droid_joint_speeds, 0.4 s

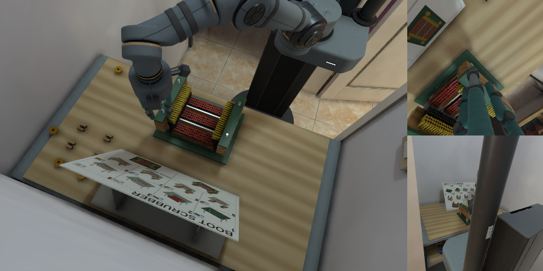R joints 17 23 49 54 -31 94 -68, 556 -354 142, -6 -1 -100, -1 -100 1, 41. Torso joints 758. Base. Camera 886 -119 838, -40 -11 -91, -37 93 5

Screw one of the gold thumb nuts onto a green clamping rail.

[0.00, 0.00, 0.00, 0.00, 0.01, 0.00, 0.00, 0.56, 0.000, 0.000, 0.000, 0.000]
